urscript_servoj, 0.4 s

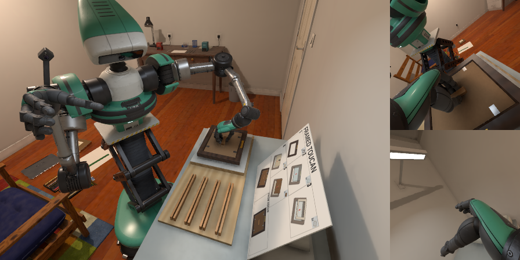R joints 46 17 9 139 15 -81 76, 508 -249 1288, 83 54 -12, 55 -76 35, 96, tips 15 -12 123, 21 106 124, 4 106 125, -13 107 122, -28 104 102. L joints 112 63 -122 95 -56 97 53, 373 325 857, -9 5 -99, 89 44 -5, 11, tips 16 -34 124, 22 -60 126, 4 -60 125, -12 -59 122, -27 -55 109. Torso joints 224. Base. Camera 922 -287 1463, -65 51 -56, 64 77 -4
servoj([0.7989, 0.2943, 0.1653, 2.4317, 0.2702, -1.4085, 1.3301]) # right
rq_move(0) # right
set_thumb([0.015, -0.012, 0.123]) # right
set_index([0.021, 0.106, 0.124]) # right
set_middle([0.004, 0.106, 0.125]) # right
set_ring([-0.013, 0.107, 0.122]) # right
set_little([-0.028, 0.104, 0.102]) # right
servoj([1.9462, 1.1011, -2.1357, 1.6523, -0.9753, 1.6917, 0.9268]) # left
rq_move(227) # left
set_thumb([0.016, -0.034, 0.124]) # left
set_index([0.022, -0.060, 0.126]) # left
set_middle([0.004, -0.060, 0.125]) # left
set_ring([-0.012, -0.059, 0.122]) # left
set_little([-0.027, -0.055, 0.109]) # left
set_torso([0.224])
set_base([0.000, 0.000, 0.0000])

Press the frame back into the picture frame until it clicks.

servoj([0.7937, 0.2934, 0.1671, 2.4331, 0.2706, -1.4058, 1.3292]) # right
servoj([1.9469, 1.0830, -2.1665, 1.6437, -0.9765, 1.6682, 0.9219]) # left
rq_move(255) # left
set_thumb([0.017, -0.045, 0.121]) # left
set_index([0.021, -0.054, 0.124]) # left
set_middle([0.004, -0.056, 0.124]) # left
set_ring([-0.012, -0.057, 0.121]) # left
set_base([0.000, 0.000, -0.0002])
